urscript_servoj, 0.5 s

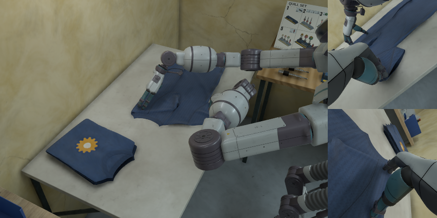R joints 91 15 -55 54 82 -59 -77, 965 4 825, 38 5 -92, -2 100 4, 119, tips 21 -14 152, 30 130 153, 6 130 155. L joints 103 35 -97 130 33 -85 89, 565 -25 844, 0 0 -100, -98 18 0, 0, tips 18 -65 149, 31 -60 154, 4 -63 155. Torso joints 420. Base. Camera 253 1228 1989, 34 -67 -66, -90 -44 -1
servoj([1.5930, 0.2679, -0.9567, 0.9406, 1.4341, -1.0366, -1.3434]) # right
rq_move(0) # right
set_thumb([0.021, -0.014, 0.152]) # right
set_index([0.030, 0.130, 0.153]) # right
set_middle([0.006, 0.130, 0.155]) # right
servoj([1.8002, 0.6145, -1.6910, 2.2724, 0.5768, -1.4755, 1.5549]) # left
rq_move(255) # left
set_thumb([0.018, -0.065, 0.149]) # left
set_index([0.031, -0.060, 0.154]) # left
set_middle([0.004, -0.063, 0.155]) # left
set_torso([0.420])
set_base([0.000, 0.000, 0.0000])

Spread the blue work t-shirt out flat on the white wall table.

servoj([1.6001, 0.2530, -0.9521, 0.9045, 1.4396, -1.0375, -1.3666]) # right
set_thumb([0.022, -0.014, 0.152]) # right
set_index([0.030, 0.130, 0.154]) # right
set_thumb([0.024, -0.081, 0.141]) # left
set_index([0.029, -0.045, 0.146]) # left
set_middle([0.007, -0.051, 0.149]) # left
